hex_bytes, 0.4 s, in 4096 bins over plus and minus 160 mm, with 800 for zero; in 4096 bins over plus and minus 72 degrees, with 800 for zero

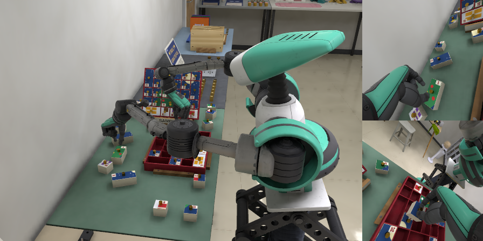R -7 705 1352, -15 99 -6, 94 12 -31, 0, tips 15 36 125, 16 58 126, 7 44 68, -9 41 60, -21 40 54. L -261 736 1235, 0 100 0, 70 0 -71, 10, tips 15 -29 124, 15 -65 126, 7 -44 74, -10 -40 66, -21 -39 59. Base. Camera 826, 0 46 89, 100 0 0

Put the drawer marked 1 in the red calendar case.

7F38D68D97F87CE6EDFFF800800800800800800800800800800800800800800800800800800800800800E57800800800800800800800800800800800800800800800800800800
